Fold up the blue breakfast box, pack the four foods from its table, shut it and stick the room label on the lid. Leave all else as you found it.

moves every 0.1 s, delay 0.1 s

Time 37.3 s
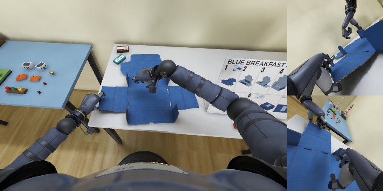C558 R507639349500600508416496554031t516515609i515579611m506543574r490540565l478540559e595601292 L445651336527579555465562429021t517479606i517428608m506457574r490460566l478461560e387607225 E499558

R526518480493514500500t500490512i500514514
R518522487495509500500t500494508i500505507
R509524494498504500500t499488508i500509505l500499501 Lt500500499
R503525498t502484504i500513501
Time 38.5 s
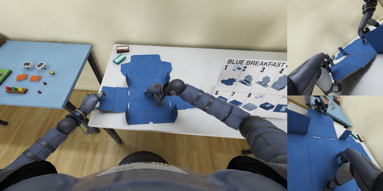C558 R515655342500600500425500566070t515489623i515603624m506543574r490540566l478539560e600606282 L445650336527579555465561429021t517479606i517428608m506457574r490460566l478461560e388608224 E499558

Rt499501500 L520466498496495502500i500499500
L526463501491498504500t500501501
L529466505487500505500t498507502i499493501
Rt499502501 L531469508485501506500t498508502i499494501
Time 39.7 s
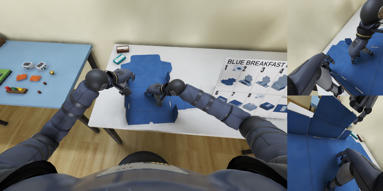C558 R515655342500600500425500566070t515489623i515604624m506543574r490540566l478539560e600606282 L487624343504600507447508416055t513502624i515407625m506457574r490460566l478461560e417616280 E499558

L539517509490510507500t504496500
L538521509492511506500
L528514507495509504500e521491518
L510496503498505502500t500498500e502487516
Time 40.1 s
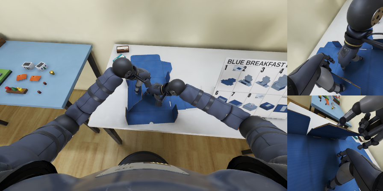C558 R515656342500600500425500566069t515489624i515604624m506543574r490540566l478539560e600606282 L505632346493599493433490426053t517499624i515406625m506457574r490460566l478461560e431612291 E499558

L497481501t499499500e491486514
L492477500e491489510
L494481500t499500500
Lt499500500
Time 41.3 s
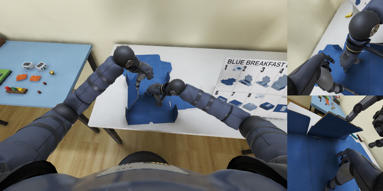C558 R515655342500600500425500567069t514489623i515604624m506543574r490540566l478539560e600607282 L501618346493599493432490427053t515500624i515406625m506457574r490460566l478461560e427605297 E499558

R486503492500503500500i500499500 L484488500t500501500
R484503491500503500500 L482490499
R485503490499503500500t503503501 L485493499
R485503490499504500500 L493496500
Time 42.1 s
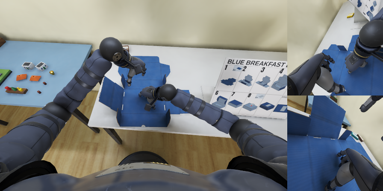C558 R506655337500600500430500572069t514490623i515604624m506543574r490540566l478539560e593612281 L493614346493599493432490427054t515501624i515406625m506457574r490460566l478461560e422604297 E499558

Ri502498501
Rt504502501
hold
R499503498
Rt504503501i501497501
R506492502500498500500i501496501
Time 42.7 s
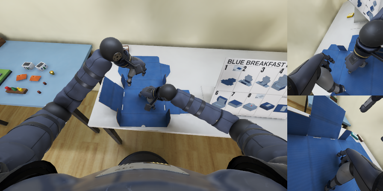C558 R506655337500600500430500572069t515490624i515604624m506543574r490540566l478539560e593612281 L493614346493599493432490427054t515501624i515406625m506457574r490460566l478461560e422604297 E499558

R515477508500495501500t503504501i500493502
R526471509501496502500t499504501i499494502
R534475502502501502500t498519503i500480503m500500498r500500498l500501498e533480492 L501500500t500498500i500502500
R539480494504505503500t498504500i500496500m500500501r500500501l501500500 L514506507503508500500t500495499i500505499
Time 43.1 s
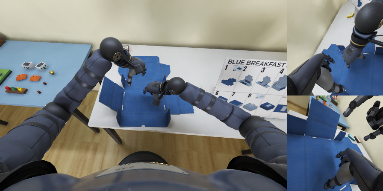C558 R517645339498600502428498569054t516499626i515592627m506543573r490540565l478539559e603604280 L494614346493599493432490427054t515500624i515407625m506457574r490460566l478461560e422604296 E499558

R540483491504507504500t499505498i500496495m500500501r500500501 L532515517507519500500t500492501i500508501m500500499r500500499l501500499
R541486490504508504500t499501495i499500493r500500501l500500501 L541520524510525501500t500499500i500501500m500499500r500500501l501500500
R542487490504508504500t499506492i499492486 L544521526511526501500t500497496i500505489m500499500r500500501
R542489490505508504500t500510485i500490485 L544521526511526500500t501492488i501509482m500500501
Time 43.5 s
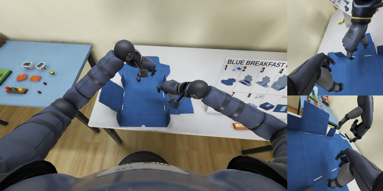C558 R535638335493599509437488577042t515507622i515584619m506543574r490540566l479539560e619596266 L510622356491599508412496453045t515495624i515414623m506456574r490460566l479461560e431602301 E499558

R542491491506507505500t501510485i502490488 L543521525512527500500t501487486i501509489m500501500r500500499
R543496492508506507500t501511490i501498495 L541521524512526500500t500487495i501509500m500501498r500500498l500500498
R545501494511504509500t500504496i500497499 L540523524511525500500t499501496i500503497m500500499r500500499l500501500
R541505496512502509500t500503499e519465468 L530524518508519500500t501495494i501505495r500500501
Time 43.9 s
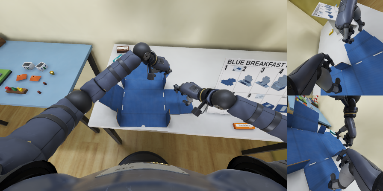C558 R554636332484596523446472579025t516519607i516575608m506543574r490540566l478539560e633580249 L529632367497597526400500491025t516482613i516426612m506457573r490460565l479461559e446597306 E499558

R534508498512501508500t500502499i500496499m500500499r500500499l501500499e510480473 L516524510505510499500t500500497i500498500r500499500l501500500
R530509498511500508500t500500499i500499500m501500500r499500500l501500500e502498470 L507525506503506499500t500503498i501502499m500500501r500500501l500499500e508501499
R531511498512500508500t501503499i501496499m500500499r500500499l500500499 L503526503t501497498i501504499e503498501
R536513498514500509500t500499500i500500501m500500501r500500501l500500501 L501527501t500497497i500501497r500500501e499498501
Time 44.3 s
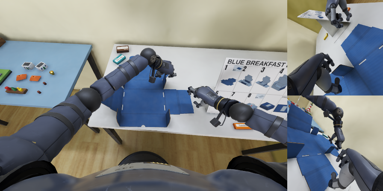C558 R570640332471586542452449571021t516521606i517571607m506544574r490540566l479539559e635577236 L534644370501595530400500502022t516480607i517429608m506457574r490460566l479461559e451596306 E499558

R531511498511500507500t500502500i500497499m499500500r500500499l500500499 L499522500501500500500t501488496i501507496m500500498r500500498l500500498e498499501
R516506499505501503500t500500501i499502500r500500501l501500500 Lt500495500i500505500m500500502r500500499l500501500e498500500
Ri500502500 L497512499t501492501
Rt500499500l500500501 Lt501495501i500503502r500500501l500500501
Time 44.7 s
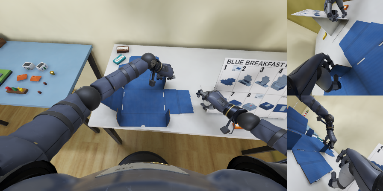C558 R576642332467581549455441567021t516522607i517572607m506544574r490540566l479539559e632581229 L534646371502595532400501502012t517472606i517434607m506457569r490460565l478461559e450595308 E499558

Lt501500500i501504500
Lt500501500
Rr500500499 Lt500499500i500502500
Lt500493497i501507497m500500504r500500499l501500499
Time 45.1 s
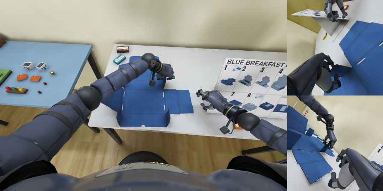C558 R576642332467581549455441567022t516521606i517573607m506544574r490540566l479539560e632581229 L534646371502595532400501502007t517469606i518438608m506457569r490460566l478461559e450595308 E499558

Lt501486493i502514493m500500501r500500497l501500497
Lt500500501i500498501m500500506r500500501l500500501
Lt500501503i500501504r500500501
Lt500502502i500500502m500499507l500500501
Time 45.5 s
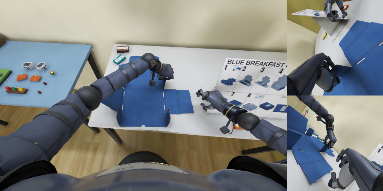C558 R576642332468581549455441567022t516521606i517573607m506544574r490540566l479539560e632581229 L534646371502595532400501502000t518465606i519442607m506457568r490460566l478461559e450595308 E499558

Lt501490494i502513493m500499503r500499498l501499498
Lt503480487i504520486m500499500r500500497
Lt503481488i503519487m500499498r500500497l501500497
Lm500499498r500500497l500500498
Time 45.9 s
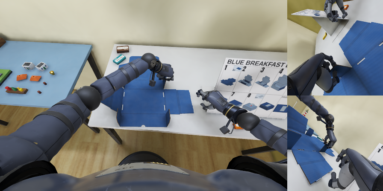C558 R576642332468581549455441567022t516521606i517573607m506544574r490540566l479539560e632581229 L534646371502595531400501502000t517461604i520447606m506456566r490460563l479460557e450595308 E499558

Lm500500497r500500497l500500498
Li504519486r500500497l500500498
Lm500500498r500500497l500499498
L496510500
L495507500r500499498l500499498
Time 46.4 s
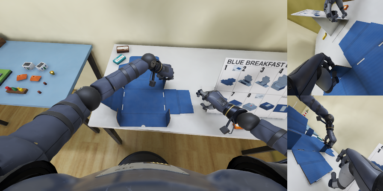C558 R576642332468581549455441567022t516521606i517573607m506544574r490540566l479539560e632581229 L534646371502595532400501502000t517461604i519446607m506455563r490460559l479460554e450595308 E499558

L495500500
L495494500
L495488500i504519485r499499498l500499498
L496484500t504483489i504517486
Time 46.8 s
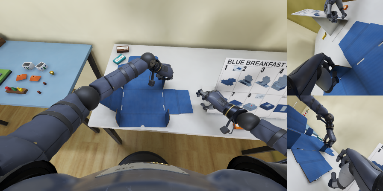C558 R576642331468581549455441567022t516521606i517573607m506544574r490540566l479539560e632581229 L532643370501595531400500502000t517461605i519447607m506455563r490459557l478459552e448595307 E499558

L497483499t504481487i504519484r500499499
L498487500r500498499
Lt504483489i504517486m500499499
Lt504481487i504519484
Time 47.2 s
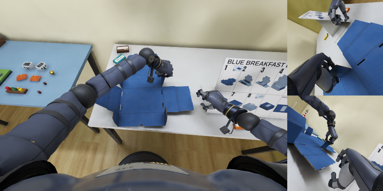C558 R576642332468581549455441567022t516521606i517573607m506544574r490540566l479539560e632581229 L531638370501595531400500502000t517461605i519447607m506455563r490457556l478458551e446593309 E499558

hold
L500499499
hold
hold
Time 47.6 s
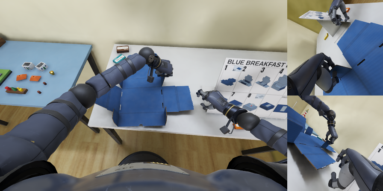C558 R576642332468581549455441567022t516521606i517573607m506544574r490540566l479539560e632581229 L532638370501595531400500502000t517461605i519447607m506454562r490457555l478458551e446593309 E499558

hold
R494508499501500501500
R488516499502500501500
R485518499502500501500
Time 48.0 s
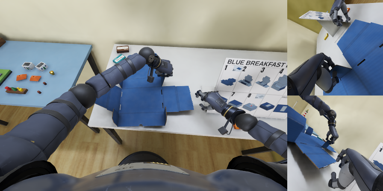C558 R573645331467580550455440566022t516521606i517573607m506544574r490540566l479539560e630586228 L531638370501595531400500502000t517461605i519447607m506454562r490457555l478458551e446593309 E499558

R483516499501500501500
R480510500501499501500
R478504500
R477501500
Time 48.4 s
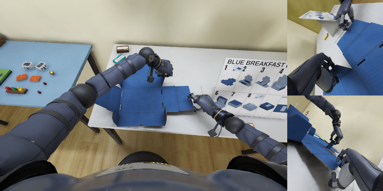C558 R565650332465579551456438565022t516521606i517573607m506544574r490540566l479539560e625594228 L531638370501595531400500502000t517461605i519447607m506454562r490457555l478458551e446593309 E499558

R478500500 L500501500
R487500500 L500505500
R496499500 L501510500
L501512500
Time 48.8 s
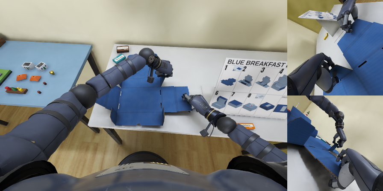C558 R559650332465579551456438565022t516521606i517573607m506544574r490540566l479539560e623597229 L532641370501595531400500502000t517461605i519447607m506454562r490457555l478458551e447594308 E499558

R500500499 L501511500t503486491i503515488
L501507500t501495498i501506497
Rt501501500 Lt500501500i500499500
L499501500t500502500i500498500
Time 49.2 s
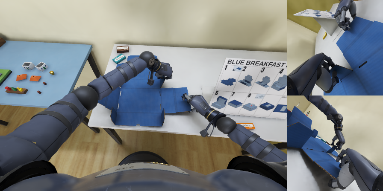C558 R559650332465579551456438565022t516521606i517573607m506544574r490540566l479539560e623597229 L532644371501595531400500502000t517461605i520447608m506454562r490457555l478458551e448595307 E499558

L499498499t500501500i500499500
L497481497499499499500t500502500i500499500
L492466494498496499500t500504500i499496500
L478475486496490499500t500512502i498486500m500501505r500502504l500502504
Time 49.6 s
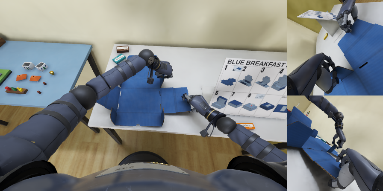C558 R559650331465579551456438565022t517521606i517573607m506544574r490540566l479539560e623597228 L530636369501596530400501499000t517464604i519444608m506454562r490457555l478458551e444594308 E499558

L466494477493484498500t500508502i499495500m500501506r500501503l500501503
L460505473491482497500t500509501i499491500m500500506r500502506l501502505
L460508473491481497500i499495500m500500506l500500503
Rt499500500 L460510473491481497500t498511501i498487500m500501505r500500502l500500503
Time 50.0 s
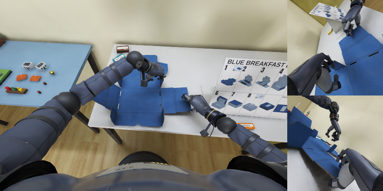C558 R559650331465579551456438565022t517521606i517573607m506544574r490540566l479539560e623597229 L514636358498598518404503473017t517476606i518432608m506455570r490459562l478460556e427601301 E499558

L461509473492481497500t500504501i499496500m500501504r500500502l500500502e462512475
L460509473492482498500t499509504i498491502r500500502e464509474
L461510475491482498500t500505503i499495501l501500501
L468515479492485498500t499509509i499488511m500500501r500500502l501500501
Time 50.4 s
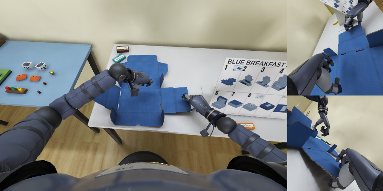C558 R559650332465579551456438565022t516521607i517573607m506544574r490540566l479539560e623597229 L495641345499600504417502444032t516486610i515421610m506456574r490459564l479460558e410606289 E499558

L477520483495489499500i499492510r500500502
L487524490497494500500t500509511i500490512l500501501
L494525497t500518508i500485507
L499525500499499500500t500518505
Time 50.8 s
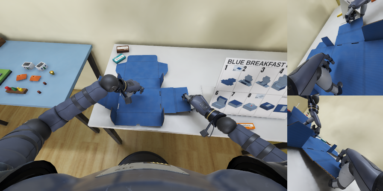C558 R559650332465579551456438565022t516521607i517573607m506544574r490540566l479539560e623597229 L489650341500600500422500437053t515499623i515405625m506456574r490459566l479461559e405609281 E499558

Rt501500500 L500523500t501510501i500491500
L500514499t500504499
Li501497499
Lt500501500
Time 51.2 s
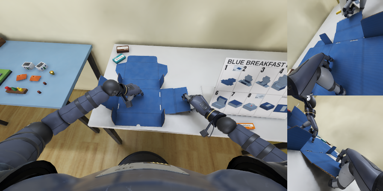C558 R559650332465579551456438565022t517521607i517573607m506544574r490540566l479539560e623597229 L489656341500600500422500437068t515509623i515397625m506456574r490459566l478461559e406610279 E499558

Lt500502500i501498499
Rt500501499
Li501498500
hold
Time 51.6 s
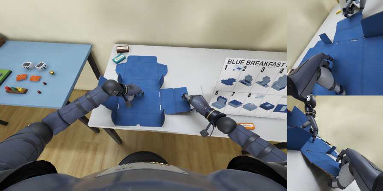C558 R559650332465579551456438565022t517521606i517573607m506544574r490540566l479539560e623597229 L489656341500600500422500437069t515510624i515395624m506456574r490459566l478461559e406610279 E499558

hold
R499497500 Li500501500
R493484500498502499500
R485469501496503497500t499498500i499502500
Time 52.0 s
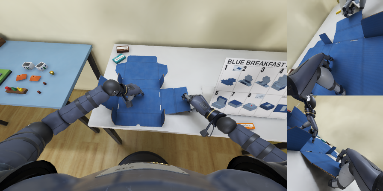C558 R557647332466580550456439566022t517521606i517573607m506544574r490540566l479539560e623596228 L489656341500600500422500437070t515510624i516395624m506456574r490459566l478461559e406610279 E499558

R477464503492501494500e514482524 Li500501500
R472466506488500492500t499496500i499504500e518476544 Li500502500
R471470508486500491500t498491506i499507505e509485550 Li500504501
R470473509486499491500t499493503i499504502e497499550 Li500505502
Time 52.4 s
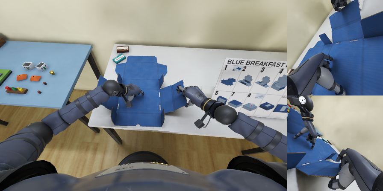C558 R546633334476590537452456575030t515516608i516578609m506544574r490540566l479539560e629590244 L490656341500600500422500437071t515512623i515396624m506456574r490459566l478461559e406610279 E499558

R467477509485497490500t498488510i499509512e485512553 Lt501499500i500506502
R464481511485496490500t499490509i499505508e473519557 L499503499500500500500i500508502
R461486513486496490500t499490511i500511511e464520560 Lt501498500i500508502
R460491513487496490500t501497507i500503504 Li501508502
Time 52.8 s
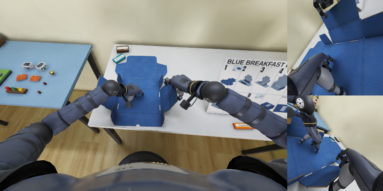C558 R529625338491599513442484580053t512499622i514591623m506544574r490540566l479539560e618597269 L490656341500600501422501437069t515512623i515399625m506456574r490459566l478461559e406610279 E499558

R460497512487495490500t502500504i501506504 Li501509502
R459503512488494490500t503503502 L498503499t501497500i501509502
R460509511490494491500t504503501 Li501510502
R464510510492494492500t505503500 Lt501497500
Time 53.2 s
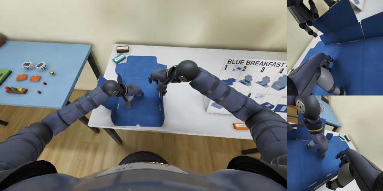C558 R512627342505600495434507575054t515500624i515594625m506544574r490540566l479539560e597600291 L490655341501600501422501437066t516510623i515401625m506456574r490459566l478461559e406610279 E499558

R481498506495496496500t503503500 Lt500496501i500510502
R499483502
R507477500
R507478500t501501500
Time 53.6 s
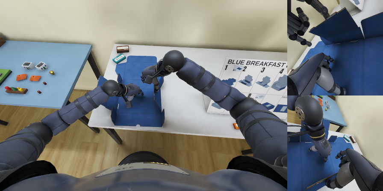C558 R511621343507599492432510573052t517501624i515594625m506544574r490540566l479539560e592598297 L490655341501600501422501437063t516508623i515403626m506456574r490459566l478461559e406610279 E499558

R504487500 Lt499498501
R500495501 Lt499499500i501507501
Rt499499500
Rt498498500 Li501507501
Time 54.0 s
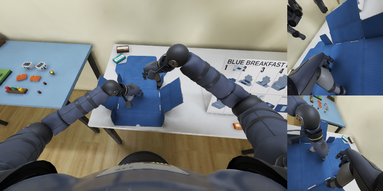C558 R512617343507599492432510573052t517502624i515594625m506544574r490540566l479539560e593596298 L490655341501600501422501437062t516507623i515404626m506456574r490459566l478461559e406610279 E499558

Rt498497500
hold
hold
hold
Li501507501
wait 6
Lt499499500i502506501
Li502506502
hold
hold
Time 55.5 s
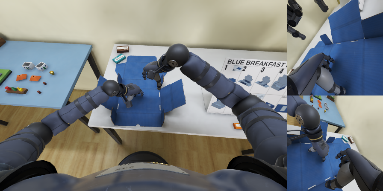C558 R512618343507599492432510573055t515499624i515594625m506544574r490540566l479539560e593596298 L490655341501600501423501437062t516507623i516404626m506456574r490459566l478461559e406610279 E499558

Lt499499500i501506501
Li501505501
hold
Lt499499500i501504500
Li500503500
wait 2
R510504515499490504500t500504500i500498500 L495485501499503502500t499500500
